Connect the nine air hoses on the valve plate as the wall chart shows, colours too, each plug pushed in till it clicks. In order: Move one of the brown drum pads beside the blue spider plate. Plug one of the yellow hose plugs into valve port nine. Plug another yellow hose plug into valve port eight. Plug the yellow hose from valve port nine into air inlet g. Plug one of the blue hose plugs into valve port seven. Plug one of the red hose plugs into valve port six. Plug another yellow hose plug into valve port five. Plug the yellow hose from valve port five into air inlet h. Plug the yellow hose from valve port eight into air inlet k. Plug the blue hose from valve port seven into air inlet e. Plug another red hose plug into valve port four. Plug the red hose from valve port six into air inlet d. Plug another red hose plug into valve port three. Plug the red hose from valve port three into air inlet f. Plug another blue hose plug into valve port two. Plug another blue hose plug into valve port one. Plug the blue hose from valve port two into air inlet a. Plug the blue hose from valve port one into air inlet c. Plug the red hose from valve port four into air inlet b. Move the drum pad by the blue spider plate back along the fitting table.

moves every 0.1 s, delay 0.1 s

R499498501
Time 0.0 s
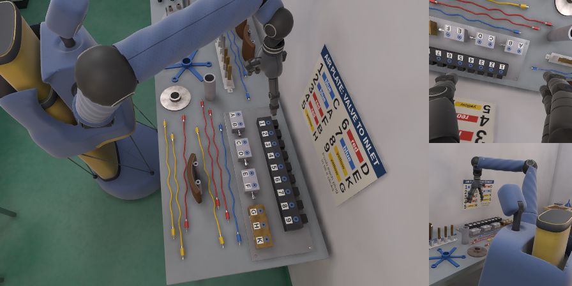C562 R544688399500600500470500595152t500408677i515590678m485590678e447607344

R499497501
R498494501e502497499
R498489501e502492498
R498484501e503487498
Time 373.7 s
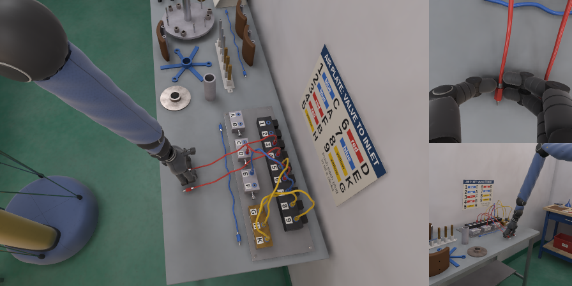C562 R477761355532594506521500402010t500481659i515512660m485515661e429572330

Ri500495500
Ri500495500
Ri500495500
R499498500t500504499i500499499m500498499
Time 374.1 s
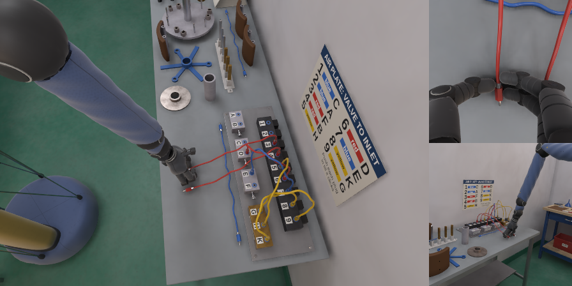C562 R477761355532594507521500402008t500480659i515507660m485515660e429572330

R499496500t500506498i500498498m500496499
R499494500t500506498
R499491499t500505498i500497498
R499487499t500505498m500495498
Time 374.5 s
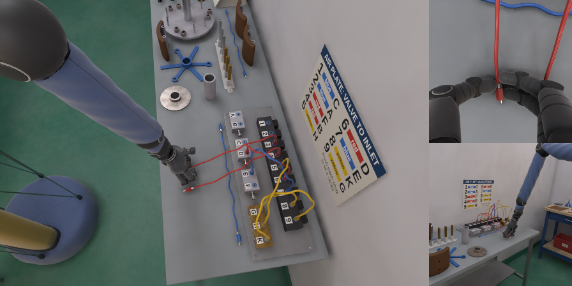C562 R477760355532594507521500402006t500482659i515506660m485515660e429571329

R499483500i500496498e498494495
R499481500t500506498e497491493
R499483500
Rt500506497m500494497
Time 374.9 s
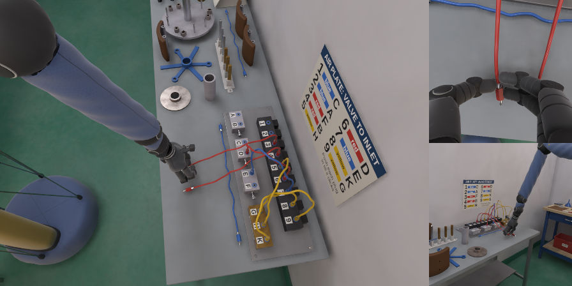C562 R477754355532594507521500402005t500483659i515506660m485515661e427566327

Ri500495497
Rt500506497
Rm500493497
R499490499501501499500
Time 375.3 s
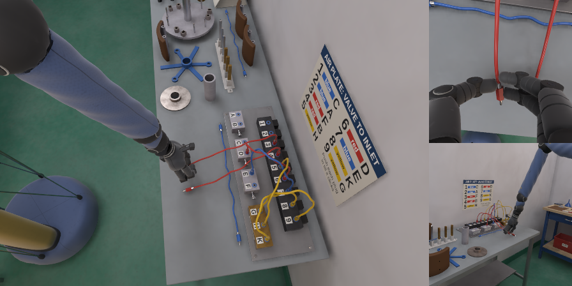C562 R477752355532594507521500402005t500483659i515506660m485515661e427564326

R499475499501503496500t500507497
R499463498501504494500i500494497
R499459498501504493500t500507496
R502457497501506492500m500492496e489475487
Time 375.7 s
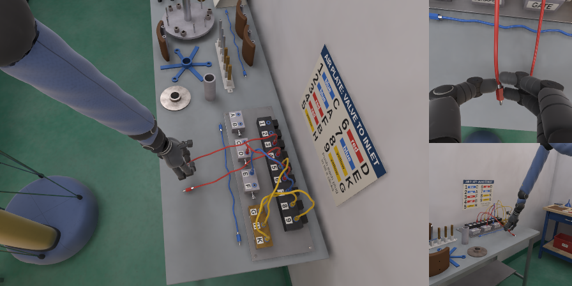C562 R477743354537593506517500402004t500484659i515506660m485515661e424556323

R505456496501507489500t500508496i500494497e489478487
R507461494501508487500t500509495i500493496e491483490
R510468491501509485500i500492496m500491495
R513476489501509484500m500490495
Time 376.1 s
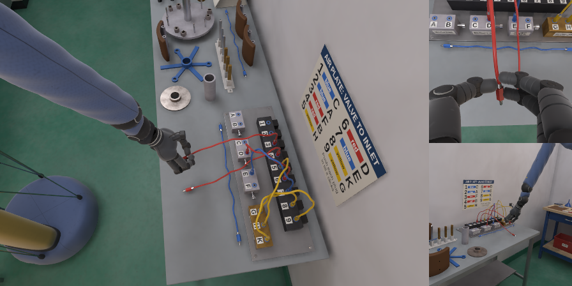C562 R480725353552586503507499400004t500484659i515506660m485515661e419544318

R515483487500508483500t500509495
R517489486499507482500
R518493485499506481500
R520496483499503481500
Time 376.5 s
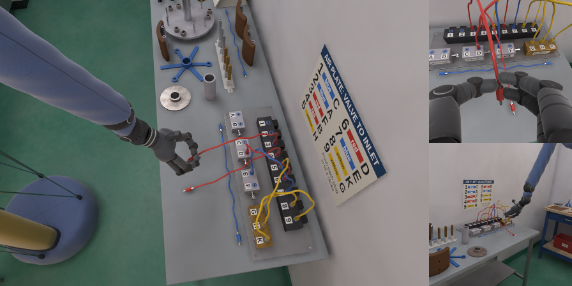C562 R487716347571570496495500400003t500484658i515505660m485515661e419545318

R521499481499501481500
R522502480500499481500
R521506481500496483500
R520508481500494484500
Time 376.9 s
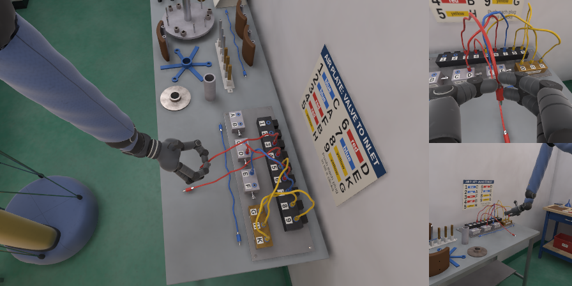C562 R497715339587549494492501400003t500484658i515505660m485515661e424554324

R518509483501493486500
R516509484502492488500
R516510484502491489500
R519513485502489489500
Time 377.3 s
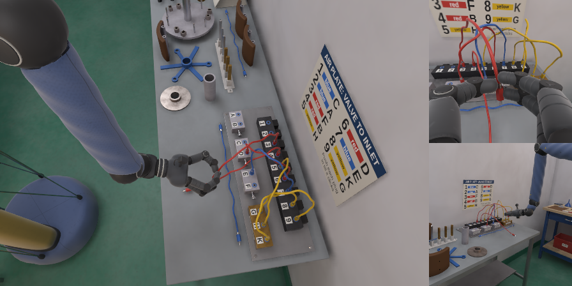C562 R507719331595530504503503400003t500484659i515504660m485515661e431577336

R521516486503488488500
R525521490504486488500
R528526496505485489500
R529527504505487490500
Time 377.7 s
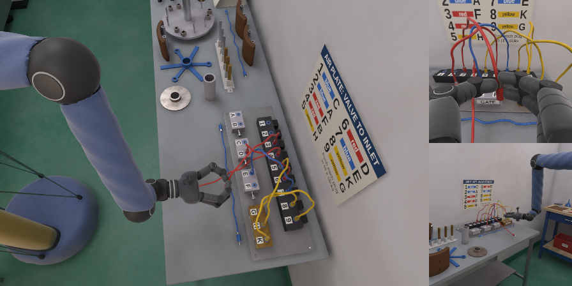C562 R517726327597517520519505402003t500484659i515504660m485515661e432600336

R529526510504490492500
R528519512502493495500
R526513512501496497500
R524507511
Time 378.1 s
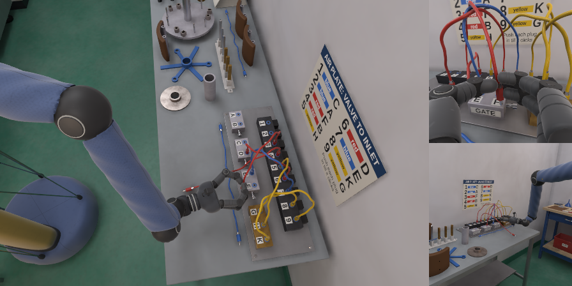C562 R531736331593504536535508407003t500484659i515504660m485515661e427626333

R521505510
R513501507
hold
hold
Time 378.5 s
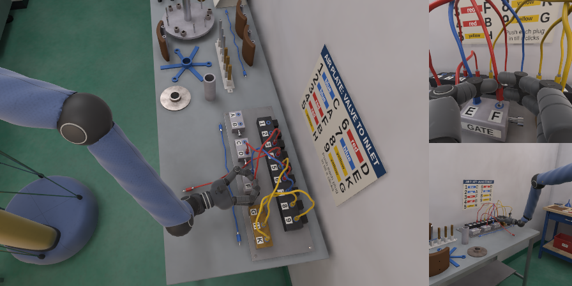C562 R540739334593503537537508407003t500484659i515504660m485515661e426630333

hold
hold
hold
R498498502
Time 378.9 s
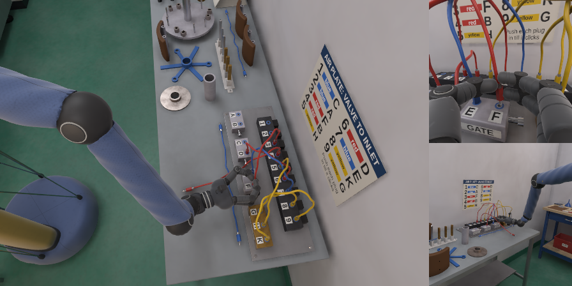C562 R540739334593503537536508407003t500484659i515504660m485515661e426630333

Re498508503
hold
hold
hold
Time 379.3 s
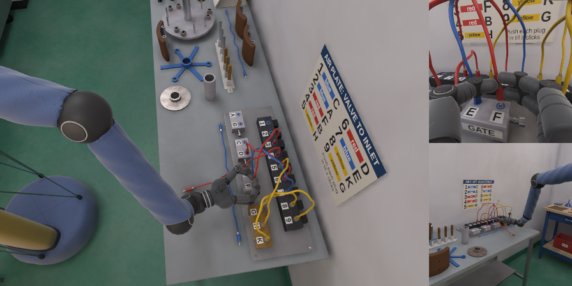C562 R540739335593503537536508407003t500484659i515504659m485515661e427630334

R498499500502500499500
R498500500503500498500
R498501500503500497500
R499500501503500497500
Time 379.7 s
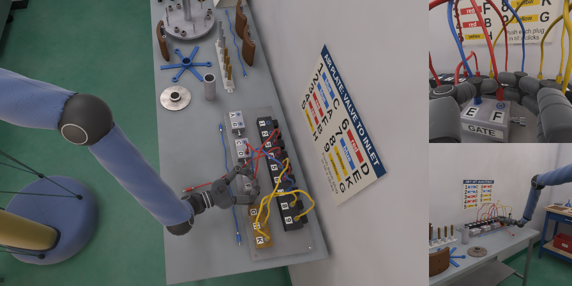C562 R540739335593500537537510407003t500484659i515504659m485515661e426632333

R499501501
R500500501
R499501501
R499501501
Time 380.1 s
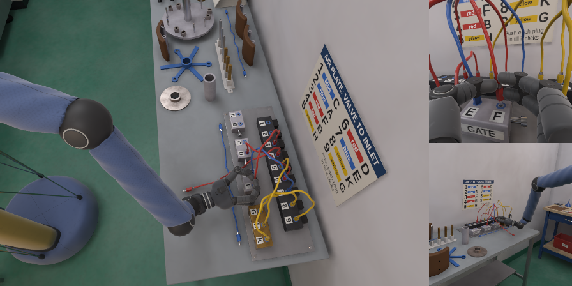C562 R541741335593498537537511408003t500484659i515504659m485515661e424636333

R499501501
hold
R498500500
hold
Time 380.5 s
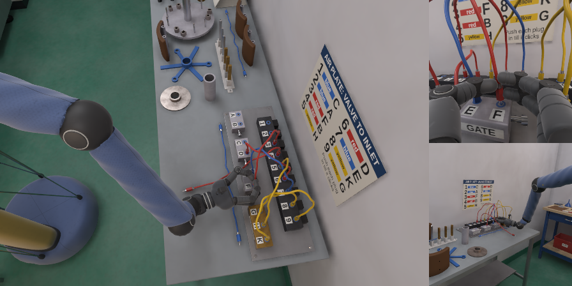C562 R541741335593498537537511408003t500484659i515504659m485514661e424637333

R498500500
R498500500
R498500500t500510495
hold
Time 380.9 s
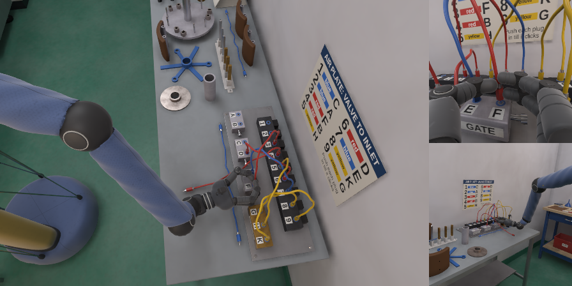C562 R541742335593498537537511408003t500484659i515504659m485514661e424638333

hold
hold
hold
hold
R498501500t500515491i500490494m500487493
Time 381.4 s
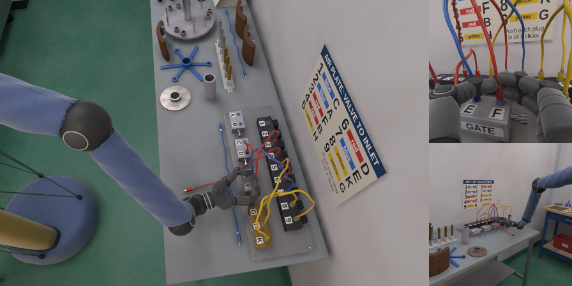C562 R541742335593498537537511408003t500484659i515504659m485514661e424638333

R498503500500500501500t500518489i500487492m500484491
R497506499499500502500t500519488m500483491
R496507499i500487492
R496508499498500502500
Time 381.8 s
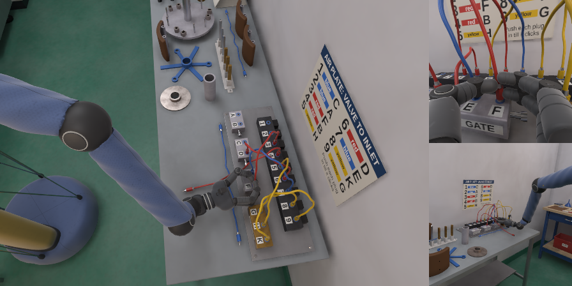C562 R541743335593499537537511408001t500485659i515503659m485514661e424638332

R496510499i500486492m500483490
hold
hold
R497504499t500517489i500487492m500484490
